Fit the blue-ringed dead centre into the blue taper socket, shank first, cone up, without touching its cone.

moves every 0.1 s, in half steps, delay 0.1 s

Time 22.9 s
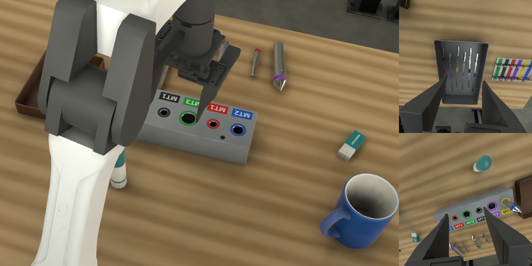C552 R502659385500600501409499541075 L366659445500600500408500540075

hold
R498500500500494498500
R494500503497484496496
R489498506495470493500
R481496509494456489497
R473492510492446485500
R467488511490438483500
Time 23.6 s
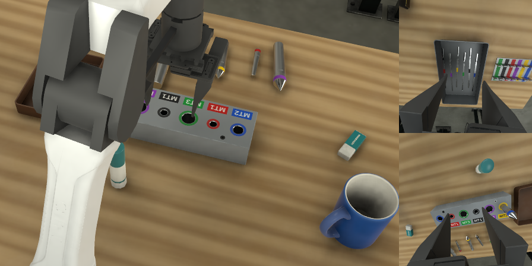C552 R499658386505600499402505518068 L366659445500600500408500540075

R464484513488436484500
R460482516488434484496
R458480516489434481500
R456480516491432481500
R456480516491434481500
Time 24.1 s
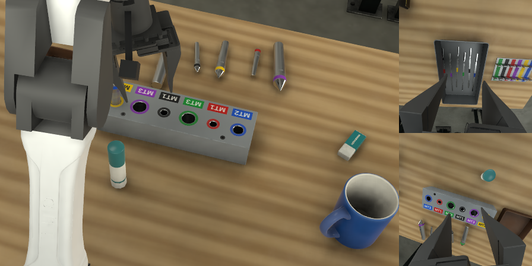C552 R490655390518598496405517474064 L366659445500600500408500540075

R456480516491434481496
R458484518491436481500
R458488518489434479500
R460494520485436478500
R464498519481438479496
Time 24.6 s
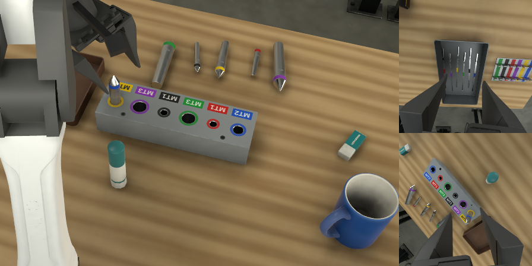C552 R480652394533594503434525429060 L366659445500600500408500540075

R468504519477440477500
R474512518477440477500
R478522517477438477500
R484530518479438477496
R490534518482442476500
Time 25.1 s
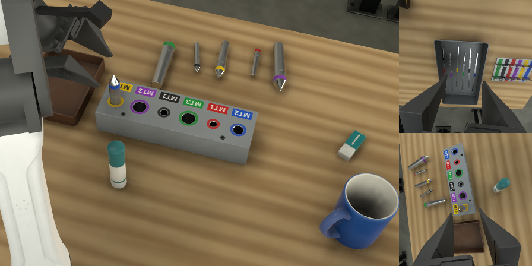C552 R472653398547588506480517404056 L366659445500600500408500540075

R498538514487448478500
R502536512490458483500
R503528508492470487500
R503516506495482491500
R502508502497490494497
